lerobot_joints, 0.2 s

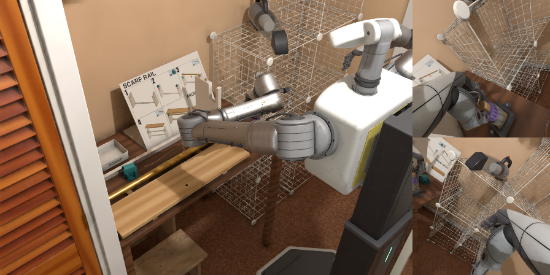R joints 35 139 -81 131 -31 5 137, 355 -512 240, 0 0 -100, 100 0 0, 104, tips 9 -10 133, 25 112 135, 7 113 135, -11 113 131. L joints 65 25 -78 119 31 -87 83, 533 -95 121, -1 -1 -100, -93 38 1, 21, tips 15 -31 134, 25 -68 136, 7 -69 135, -11 -63 131. Torso joints 710. Base. Camera -406 933 1107, 61 -49 -63, -63 -77 -1
{"right_j1.pos": 34.5, "right_j2.pos": 138.6, "right_j3.pos": -81.1, "right_j4.pos": 130.6, "right_j5.pos": -30.8, "right_j6.pos": 5.2, "right_j7.pos": 136.7, "right_grip.pos": 100, "right_thumb_x.pos": 8.8, "right_thumb_y.pos": -10.0, "right_thumb_z.pos": 133.1, "right_index_x.pos": 24.9, "right_index_y.pos": 112.3, "right_index_z.pos": 134.9, "right_middle_x.pos": 6.5, "right_middle_y.pos": 112.7, "right_middle_z.pos": 135.3, "right_ring_x.pos": -11.4, "right_ring_y.pos": 113.1, "right_ring_z.pos": 131.3, "left_j1.pos": 65.0, "left_j2.pos": 25.1, "left_j3.pos": -77.5, "left_j4.pos": 118.9, "left_j5.pos": 30.6, "left_j6.pos": -86.6, "left_j7.pos": 82.7, "left_grip.pos": 20, "left_thumb_x.pos": 15.4, "left_thumb_y.pos": -31.0, "left_thumb_z.pos": 133.9, "left_index_x.pos": 25.0, "left_index_y.pos": -67.8, "left_index_z.pos": 135.6, "left_middle_x.pos": 6.9, "left_middle_y.pos": -68.7, "left_middle_z.pos": 134.9, "left_ring_x.pos": -11.1, "left_ring_y.pos": -63.2, "left_ring_z.pos": 131.4, "t1.pos": 709.5, "forward.pos": 0.0, "left.pos": 0.0, "turn_left.pos": 0.0}

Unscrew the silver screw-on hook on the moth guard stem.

{"right_j1.pos": 34.3, "right_j2.pos": 138.7, "right_j3.pos": -80.9, "right_j4.pos": 130.8, "right_j5.pos": -30.8, "right_j6.pos": 5.1, "right_j7.pos": 136.8, "right_grip.pos": 100, "right_thumb_x.pos": 8.8, "right_thumb_y.pos": -9.9, "right_thumb_z.pos": 133.1, "right_index_x.pos": 24.9, "right_index_y.pos": 112.2, "right_index_z.pos": 134.9, "right_middle_x.pos": 6.5, "right_middle_y.pos": 112.7, "right_middle_z.pos": 135.4, "right_ring_x.pos": -11.4, "right_ring_y.pos": 113.0, "right_ring_z.pos": 131.4, "left_j1.pos": 64.3, "left_j2.pos": 21.1, "left_j3.pos": -77.3, "left_j4.pos": 117.6, "left_j5.pos": 28.3, "left_j6.pos": -97.0, "left_j7.pos": 92.3, "left_grip.pos": 5, "left_thumb_x.pos": 15.3, "left_thumb_y.pos": -43.8, "left_thumb_z.pos": 130.5, "left_index_x.pos": 24.0, "left_index_y.pos": -60.2, "left_index_z.pos": 132.9, "left_middle_x.pos": 6.9, "left_middle_y.pos": -65.4, "left_middle_z.pos": 133.8, "left_ring_x.pos": -11.1, "left_ring_y.pos": -62.7, "left_ring_z.pos": 131.4, "t1.pos": 709.6, "forward.pos": -0.1, "left.pos": -0.1, "turn_left.pos": 0.0}
